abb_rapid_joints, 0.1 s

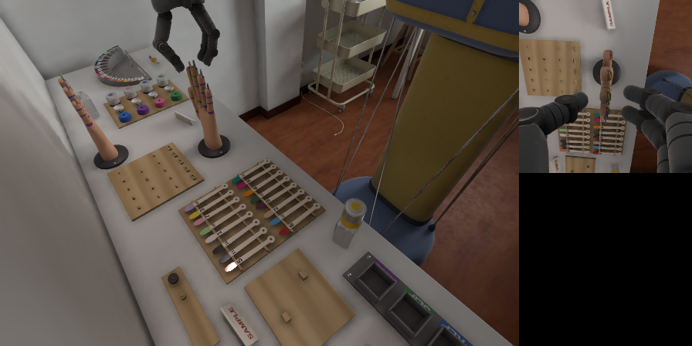R joints 112 51 -119 119 -72 5 -29, 665 -310 1065, 2 0 -100, -100 -8 -2, 45, tips 0 -35 177, 15 33 178, -15 33 178. Torso joints 814. Base. Camera 853 332 1365, -32 -58 -75, -85 53 -5
MoveAbsJ [112.2,50.9,-119.5,118.8,-72.4,5.2,-29.4], vmax, fine, tool0;
g_MoveTo 45.5;
Set_thumb [0.0,-35.0,176.6];
Set_index [15.2,32.9,177.6];
Set_middle [-15.2,33.1,177.8];
Set_torso [814.0];
Set_base [0.0,0.0,0.0];

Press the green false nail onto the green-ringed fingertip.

MoveAbsJ [109.0,50.6,-120.7,118.1,-69.9,1.9,-30.0], vmax, fine, tool0;
g_MoveTo 45.7;
Set_thumb [0.0,-34.6,176.6];
Set_index [15.2,33.0,177.6];
Set_middle [-15.2,33.3,177.7];
